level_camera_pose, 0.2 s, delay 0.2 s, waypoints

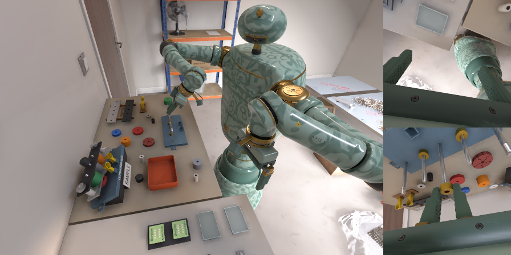R -97 496 736, -57 82 4, -7 1 -100, 21. L 176 440 346, 0 100 0, -32 0 95, 110. Base. Camera 1528, 1 63 77, 100 -2 0
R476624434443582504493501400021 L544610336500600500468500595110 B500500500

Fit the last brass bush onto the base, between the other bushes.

R476627435443582505493501400013
